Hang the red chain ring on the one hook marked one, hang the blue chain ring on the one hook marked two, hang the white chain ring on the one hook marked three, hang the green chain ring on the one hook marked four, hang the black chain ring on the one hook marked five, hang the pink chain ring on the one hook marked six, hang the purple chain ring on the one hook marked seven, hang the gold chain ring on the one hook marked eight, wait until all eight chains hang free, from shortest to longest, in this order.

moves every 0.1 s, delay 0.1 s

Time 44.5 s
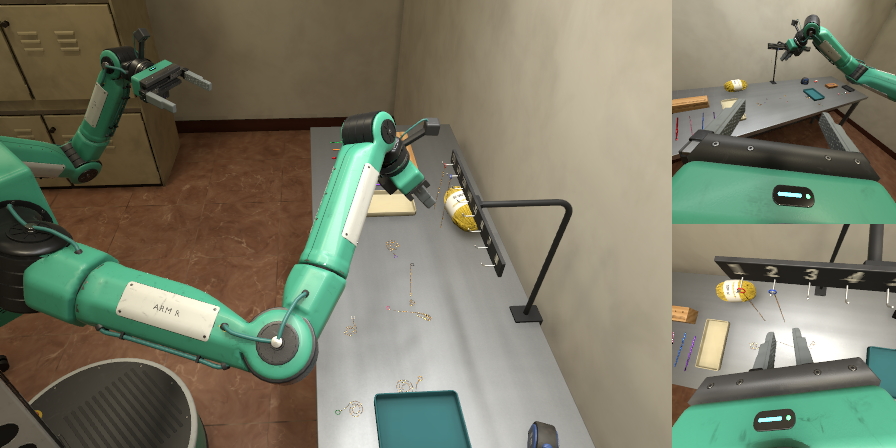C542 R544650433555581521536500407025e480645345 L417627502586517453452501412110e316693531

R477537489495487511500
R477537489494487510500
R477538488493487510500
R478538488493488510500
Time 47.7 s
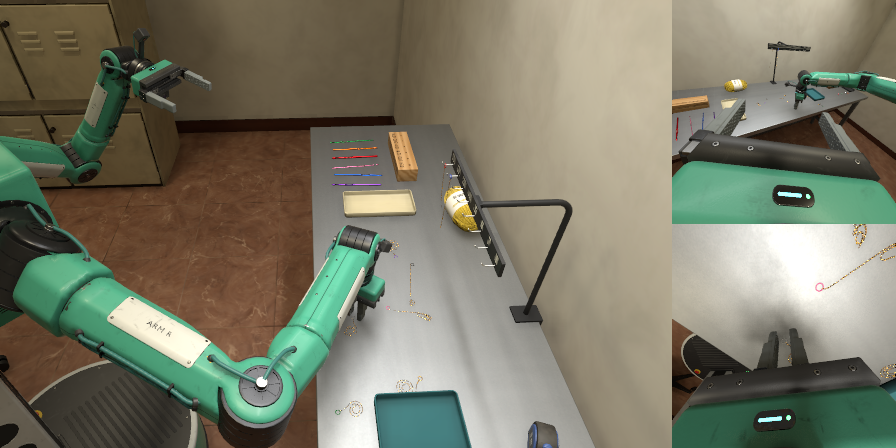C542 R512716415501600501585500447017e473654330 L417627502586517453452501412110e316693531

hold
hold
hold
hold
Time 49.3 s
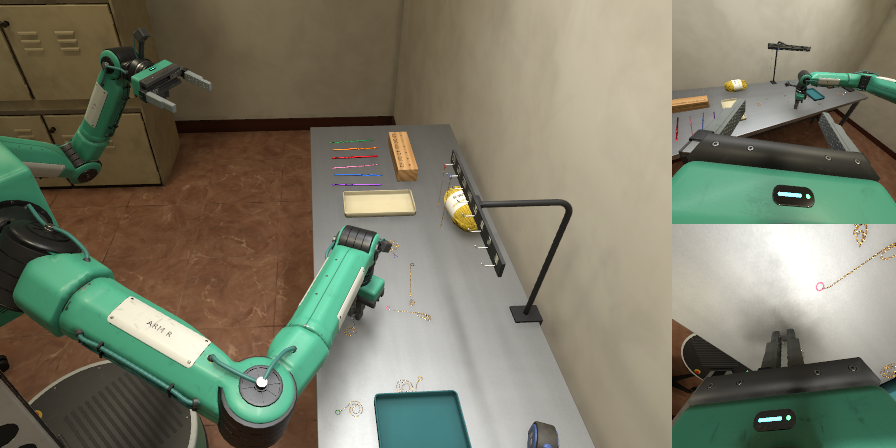C542 R512716415501600501585500447009e473654330 L417627502586517453452501412110e315693531

R501496500501501500500
R503489501502503499500e501494499
R506481501503504498500
R511474501504506496500
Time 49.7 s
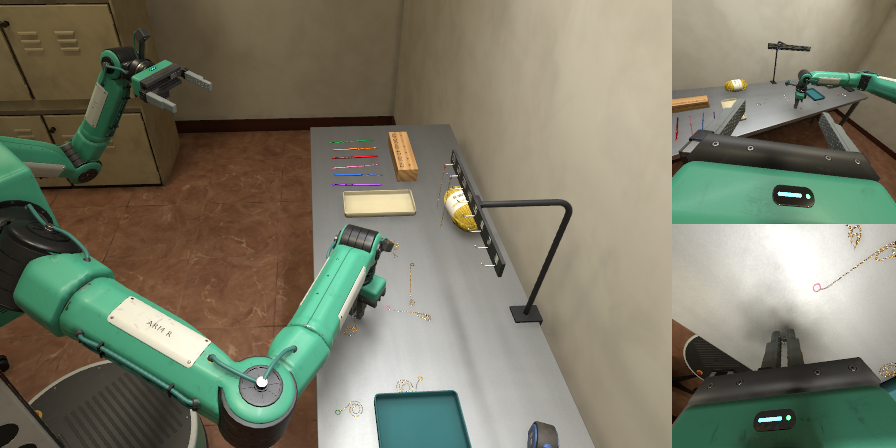C542 R513714415501600503583501445009e473653330 L418627502586517453452501412110e316693531

R516468501506508495500
R520462501507509494500
R523457501508511493500
R524454503509512492500
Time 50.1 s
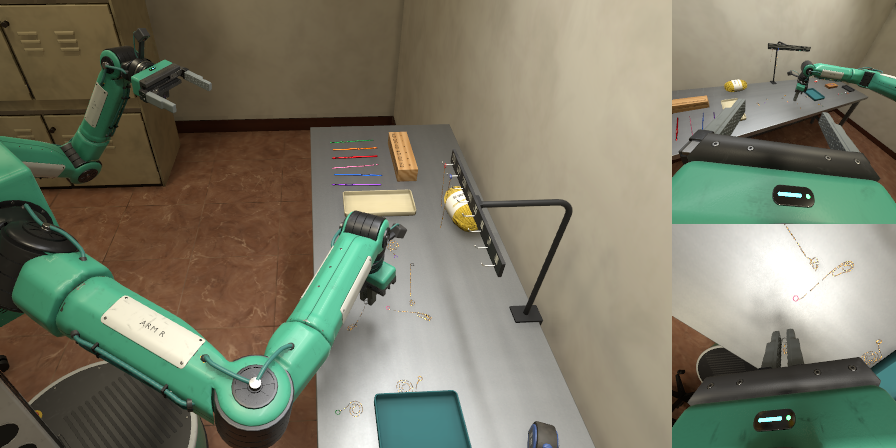C542 R520701416509599510577500436009e472649327 L418627502586517453452501412110e316693531

R523453505508512492500
R521454506508512491500
R519453507508513490500
R517452508507513490500
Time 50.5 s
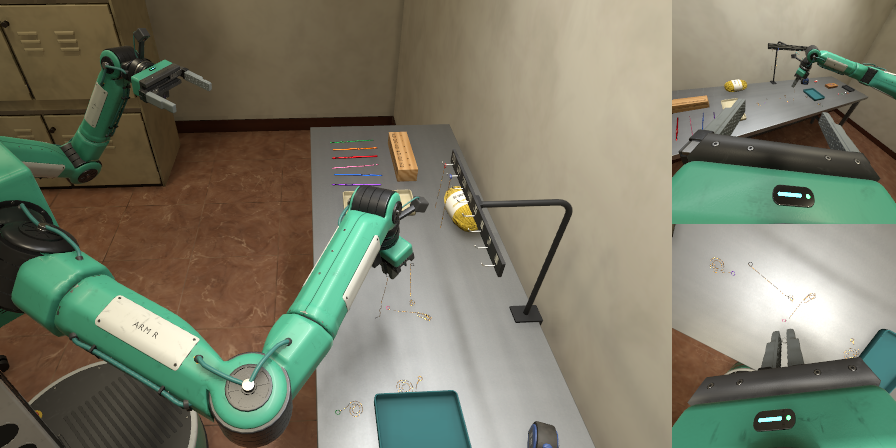C542 R530681417524595520564500423009e473645327 L418627502586517453452501412110e315693531

R515453509506512490500
R514453510506512489500
R513454510505513489500
R513453510505513489500
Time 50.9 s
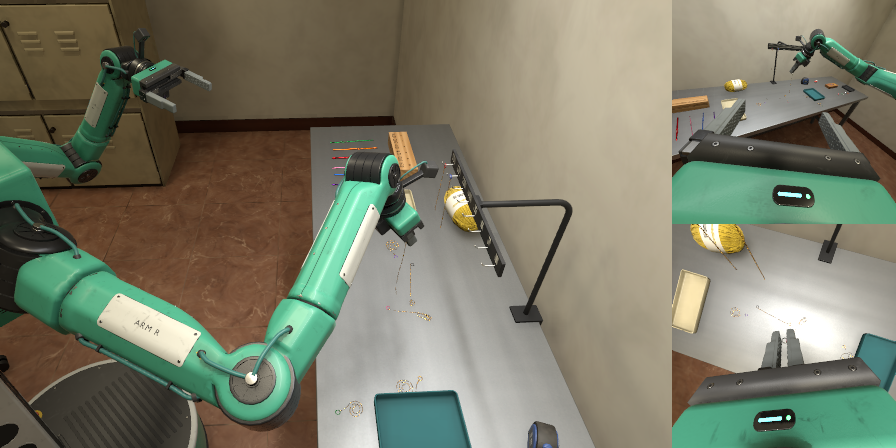C542 R538660421542588523548500412009e475644331 L418627502586517453452501412110e315693531

R514454510505512489500
R515459509504512489500
R515465507503511489500
R515472506502510490500
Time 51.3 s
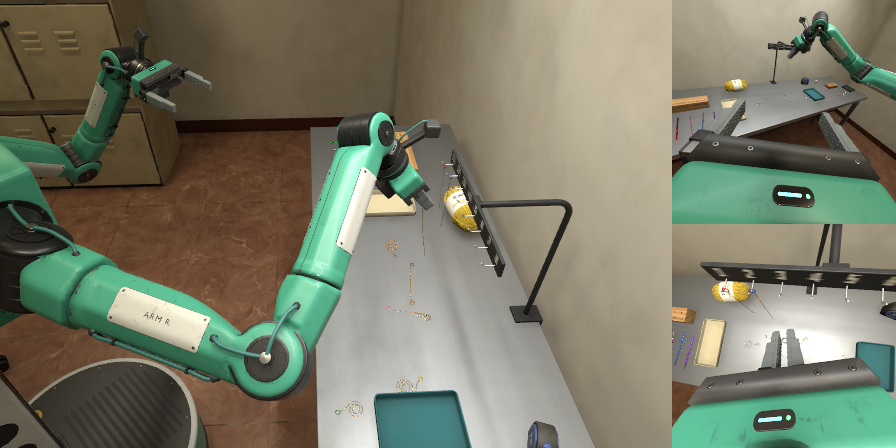C542 R545641425559578519530501405009e479643341 L417627502586517453452501412110e316693531

R514479504501508492500
R513486503501506494500
R510492502501504495500
R507496501500503497500
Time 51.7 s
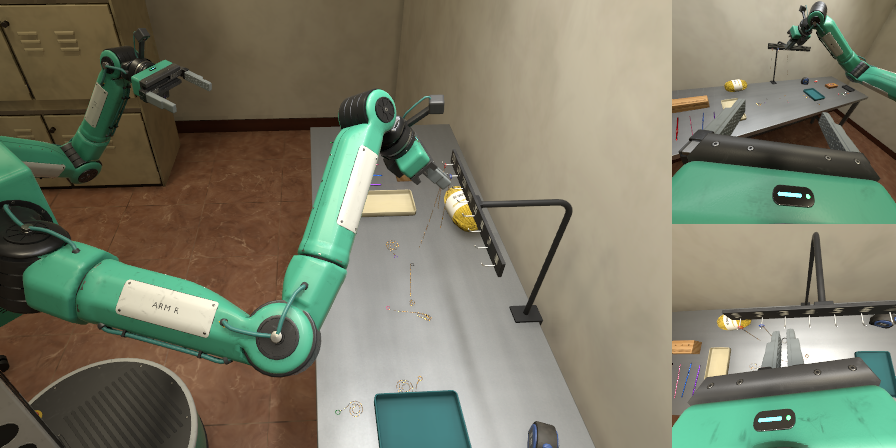C542 R552632427570570513518500402009e481642348 L418627502586517453452501412110e316693531

R504498500
R501499500500500499500
hold
hold
